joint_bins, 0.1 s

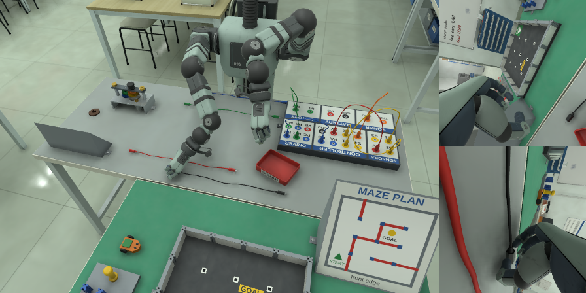R joints 101 -8 34 59 67 14 -33, 640 -193 1, 0 -70 -72, 100 0 0, 14, tips 14 21 90, 14 58 91, 6 36 62, -8 34 55. L joints 137 6 44 70 64 -16 -39, 626 172 261, 1 35 -94, -100 1 0, 14, tips 15 -21 90, 14 -58 91, 5 -36 62, -8 -34 55. Torso joints 645. Base. Camera 1284 257 925, -65 -23 -73, -28 96 -5

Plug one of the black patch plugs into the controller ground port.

128 128 128 128 128 128 128 29 129 130 127 129 125 127 128 128 128 128 128 128 128 128 128 128 128 128 128 46 128 128 128 128 128 128 128 128 128 128 128 128 128 128 128 128
